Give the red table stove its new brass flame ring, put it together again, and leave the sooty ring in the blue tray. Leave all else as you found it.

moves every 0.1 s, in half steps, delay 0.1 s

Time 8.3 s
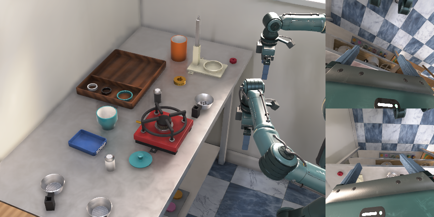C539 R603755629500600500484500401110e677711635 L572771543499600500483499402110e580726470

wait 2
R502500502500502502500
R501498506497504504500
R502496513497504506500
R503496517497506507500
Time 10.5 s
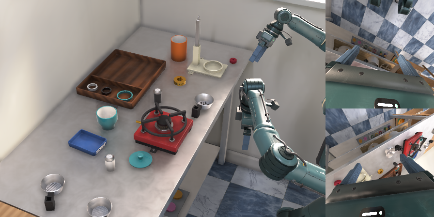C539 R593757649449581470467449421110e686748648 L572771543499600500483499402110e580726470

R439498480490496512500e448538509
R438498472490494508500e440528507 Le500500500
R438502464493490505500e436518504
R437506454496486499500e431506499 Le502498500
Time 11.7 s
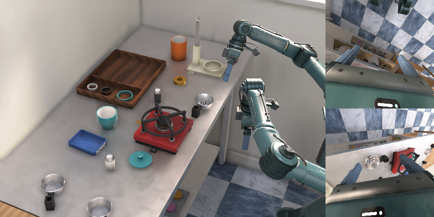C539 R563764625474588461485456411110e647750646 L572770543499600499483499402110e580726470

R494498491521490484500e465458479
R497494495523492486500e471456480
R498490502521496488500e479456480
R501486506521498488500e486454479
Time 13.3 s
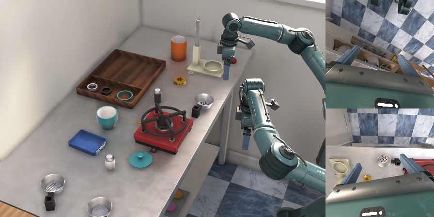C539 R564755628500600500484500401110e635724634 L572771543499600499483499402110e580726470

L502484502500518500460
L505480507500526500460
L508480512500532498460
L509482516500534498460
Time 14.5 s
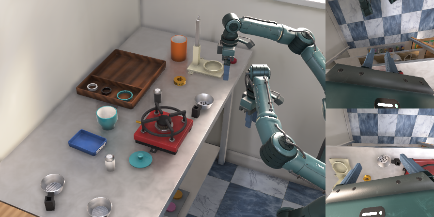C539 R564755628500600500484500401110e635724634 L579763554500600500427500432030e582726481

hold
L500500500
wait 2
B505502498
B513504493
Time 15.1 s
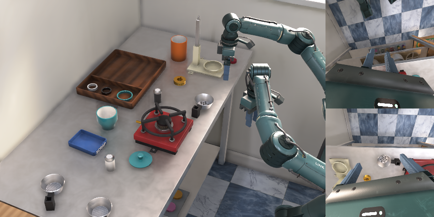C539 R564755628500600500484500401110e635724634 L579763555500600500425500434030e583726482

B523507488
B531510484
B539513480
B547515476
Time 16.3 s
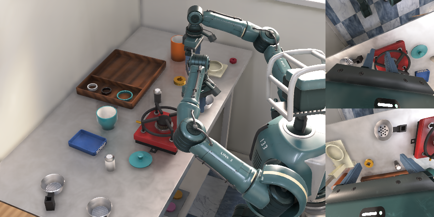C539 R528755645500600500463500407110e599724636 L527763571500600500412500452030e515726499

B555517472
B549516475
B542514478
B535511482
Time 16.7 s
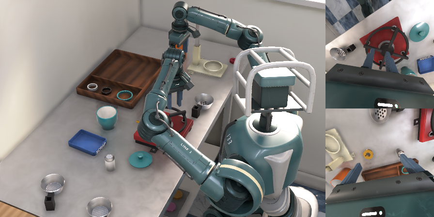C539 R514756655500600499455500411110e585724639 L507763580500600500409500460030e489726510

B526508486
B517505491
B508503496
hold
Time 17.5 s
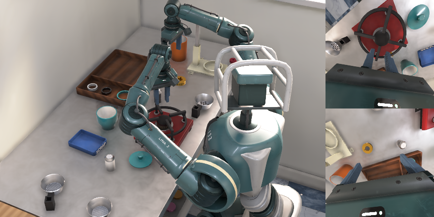C539 R508755660500600500451500413110e577724641 L497763586500600500407500464030e475726517

L497524507
L495542515500502500500
L492554519
L495554515500502500500
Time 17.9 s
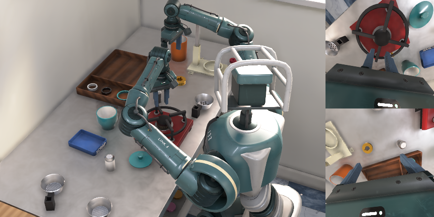C539 R508755660500600500451500413110e577724641 L496768588500600500407500464030e475729518

L499548508
L499538504
L500526502
L500514500
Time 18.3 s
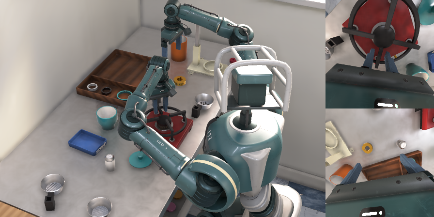C539 R508755660500600500451500413110e577724641 L496779590500600500406500465030e474735519

hold
hold
L500498500500500500470
hold
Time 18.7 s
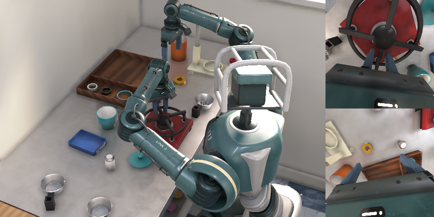C539 R508755660500600500451500413110e577724641 L496781590500600500406500465030e473736519

L500500500
hold
hold
hold
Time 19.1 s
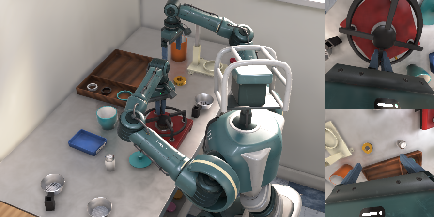C539 R508755660500600500451500413110e577724641 L496781590500600500406500465010e473736519

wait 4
R500500498500500500465 L500498500
R499504486 L500488500
R496508469500498500500 L498472498
R493512442500494500500 L496446487e504468489
R491518415500494500500 L493428472e500460478
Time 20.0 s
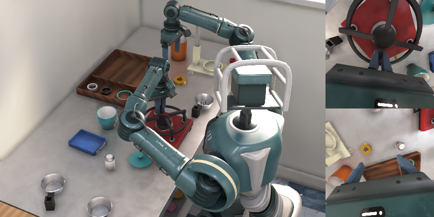C539 R508756657500600500452500412089e578725642 L495778590500600500406500465010e473735519

R490522400500494500500 L486434444e482468456
R489522394498492500500 L480454419e464480432
R488522392498492500500 L475476406e456492419
R488524392498492500500 L476490402e459500415
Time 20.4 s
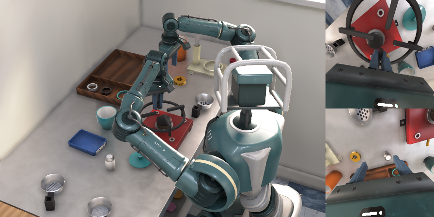C539 R505761636500600500456500410075e579724642 L493766579500600501406500465010e469728509

R487526394498492500500 L476496402e463506412
R487524394500492500500 L476496402e473496405
R489524394500494500500 L476496402e482486399
R489524394498494500500 L476498400e488492398
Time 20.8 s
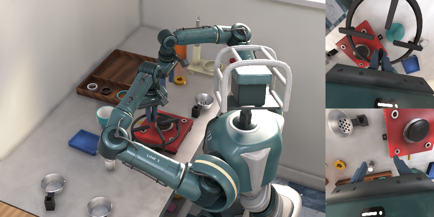C539 R503767613500600500462500407075e573722639 L487765557500600501406500465010e461728489

R489524396498492500500 L474498400
R488524400498492500500 L474500402
R491518419500494500500e456484472 L477512404
R493512440500496502500e468486476 L478530410
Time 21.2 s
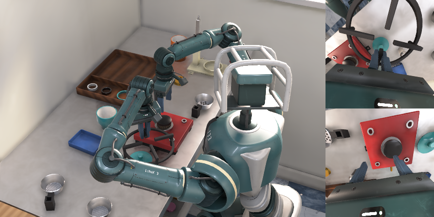C539 R500773590501600500467500406075e562718634 L482765536500600501406500465010e459730466

R495508462e480494486 L481554427
R497506481498498500500e489498492 L488574447
R499502492 L493582470
R501500496 L498576487
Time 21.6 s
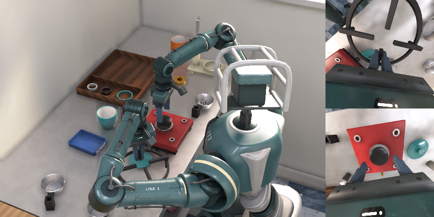C539 R499775580500600500469500405075e557716630 L478777520500600501406500465010e460739448

L501558496
L500538500
L500524500
L500516500
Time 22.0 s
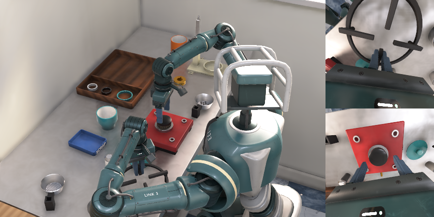C539 R499775580500600499470500405075e556716629 L477791518500600500406500465010e460746446

hold
L502504500
Le501496496
hold
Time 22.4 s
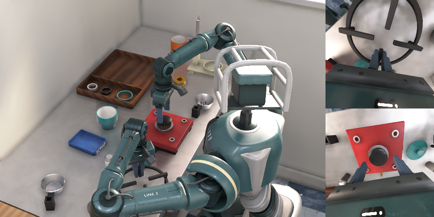C539 R499775580500600499470500405075e556716629 L477792518500600500406500465010e459746446

hold
R500508502
R501516504
R501526504
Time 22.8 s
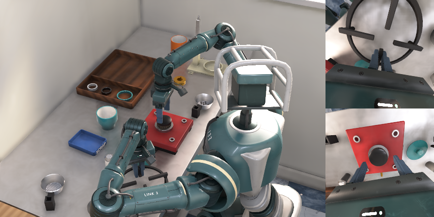C539 R499776580500600500470500405075e556716630 L477792518500600500406500465010e460746446

R502534502 L502508500500500500511
R502530502
R500522502
R500510500
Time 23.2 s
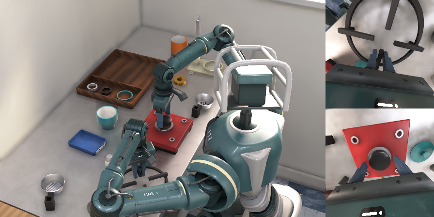C539 R500782581500600499470500405075e556719631 L477793518500600499406500465021e459746446

hold
R500500500
R500500500500500500477
hold
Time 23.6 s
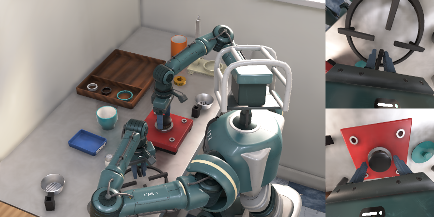C539 R500783581500600499470499405075e555720631 L477793518500600500406500465021e459746446

hold
hold
hold
hold
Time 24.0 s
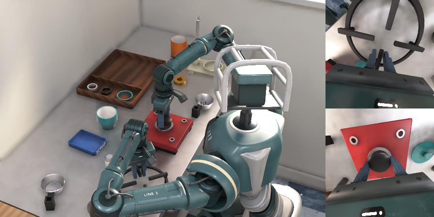C539 R500783581500600499470499405059e555720631 L477793518500600500406500465021e459746446

R500500500500500500492 L500498500
L498486500
L500470500500500500540
L502452502500502498540
R500498500 L504440511500504498540
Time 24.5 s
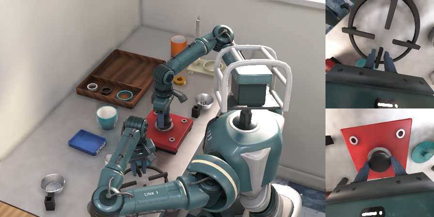C539 R500783581500600499470499405058e555720631 L477789518500600500406500465029e460745446

R500488500 L513436539500506500539
R501476506 L524440568500508500500
R508472532500496500500 L531462587500510500500e492458598
R516474558500494500500 L535484596500508500500
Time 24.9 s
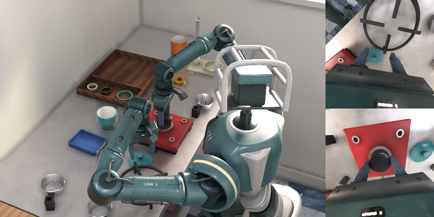C539 R500780582500600499470500405058e556719631 L481775529501600500404501470065e458738456

R523480582500494500500e561512534 L538494603500508500500
R527490597500494500500e569518535 L538500603500508500500
R530498603500492500500e569526535 L536502602500506500500
R530500603502492500500e566530530 L536502602502506500500
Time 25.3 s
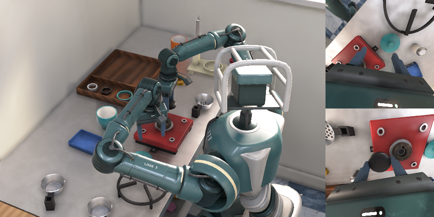C539 R505777601500600499475499403058e568722638 L489774551500600499403500476072e459732481

R528500601502494500500e561528523 L536502600502508500500
R528500601500494500500e558530519 L535504596502508500500
R530504603500492500500e552530516 L530508581502506500500
R528512601502492500500e546528513 L521510561502506500500
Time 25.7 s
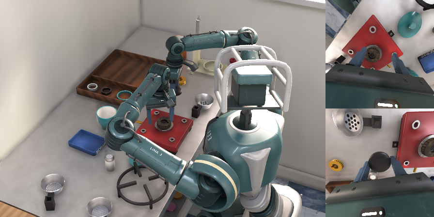C539 R511777624500600499480499402058e582729644 L497775573500600499402500481072e465730503

R526532590502492500500 L511510537
R522554577502492500500 L505510517
R514574554502492500500 L502506509
R509582528500492500500 L502504502
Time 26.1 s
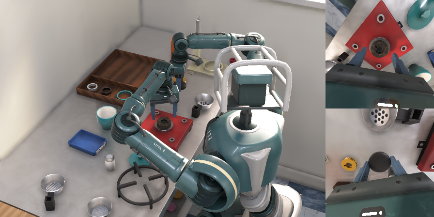C539 R517786643500600499486499401058e591736647 L499777580500600500401500484072e470731512

R504568509
R502546502502498500500
R500528500
R500518498500500500500e500498500
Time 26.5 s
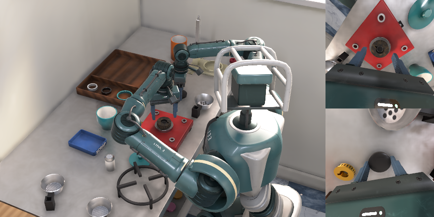C539 R517799645501600500490500401058e593742648 L499777580500600500401500484072e470732512

R498508498
R500508498
hold
hold
R500500500500500500500
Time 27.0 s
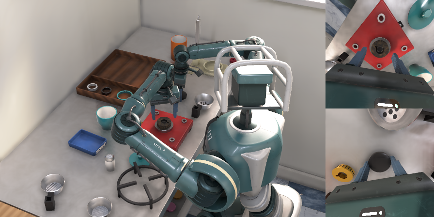C539 R517800645500600500490500401058e593742648 L499777580500600500401500484072e470731512

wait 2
R500500500
R500500500500500500513
L500506502
L498516502
L498528502
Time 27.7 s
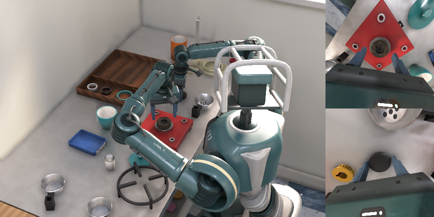C539 R517800645500600500490500401068e593742648 L499778580500600500401500483072e470732512

L498536502
R500494500 L500534502
R500484500 L500524500500500500477
R500462500500498500500 L500512498
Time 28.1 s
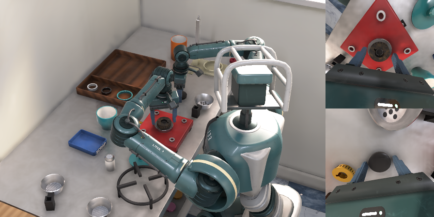C539 R517800645500600500490500401071e593742648 L499785581500600500401500484072e468735512

R499442504 L500504500
R500426520500496500500
R499418540500492500500
R498438565500492500500e487478495
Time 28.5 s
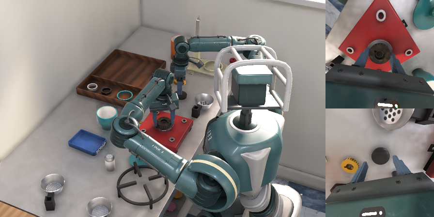C539 R517788647500600500492500400071e593739647 L499786580500600500401500484056e468736512

R498468587500494500500e482484497 L500500500
R497504593500494500500 L500490500500500500490
R498532585500494500500 L498476500
R500546557502494498500 L482456499500502500500
